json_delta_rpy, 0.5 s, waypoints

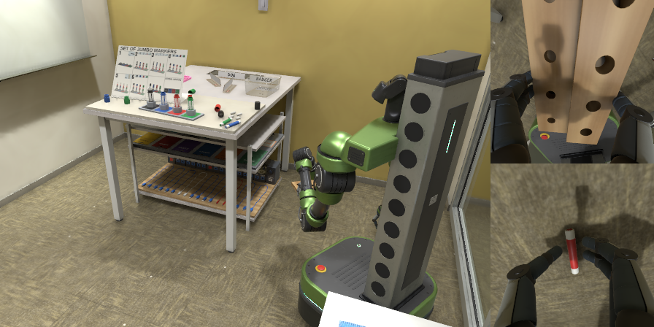R 322 -625 49, 1 -1 -100, -92 -39 0, 30, tips 0 -24 145, 12 23 147, -12 23 147. L 467 -113 406, 2 1 -100, -38 -92 -2, 104, tips 0 62 147, 12 -60 147, -12 -60 147. Base. Camera -673 1224 1437, 70 -55 -45, -61 -79 2

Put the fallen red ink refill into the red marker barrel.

{"right": {"position": {"x": 2.3, "y": -3.5, "z": -32.0}, "rotation": {"roll": -1.6, "pitch": -0.7, "yaw": 1.4}, "thumb": {"thumb_x": 0.0, "thumb_y": -0.2, "thumb_z": 0.4}, "index": {"index_x": 0.0, "index_y": 0.3, "index_z": 0.1}, "middle": {"middle_x": 0.0, "middle_y": 0.3, "middle_z": 0.2}}, "left": {"position": {"x": 0.0, "y": -0.1, "z": 1.3}, "grip": 0.71, "thumb": {"thumb_x": 0.0, "thumb_y": -34.6, "thumb_z": 1.2}, "index": {"index_x": 0.0, "index_y": 38.5, "index_z": -1.2}, "middle": {"middle_x": 0.0, "middle_y": 39.0, "middle_z": -1.2}}, "base": {"forward": 0.1, "left": -0.1, "turn_left": 0.0}}
